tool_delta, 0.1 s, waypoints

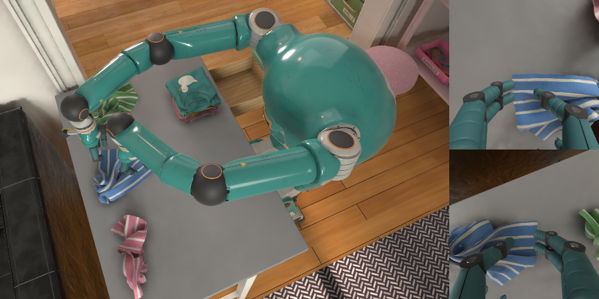R -380 990 559, -1 100 3, -13 -3 99, 30, tips 0 -24 145, 12 23 147, -12 23 146. L -246 991 501, 2 100 1, -75 2 -66, 30, tips 0 24 146, 12 -23 147, -12 -23 146. Base. Camera 1740, 2 87 50, 100 -2 0

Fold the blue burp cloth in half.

R502499521500500501501t500500500i500500500m500501500 L499503521499500502499t500500501i500499500m500499501 B500500500
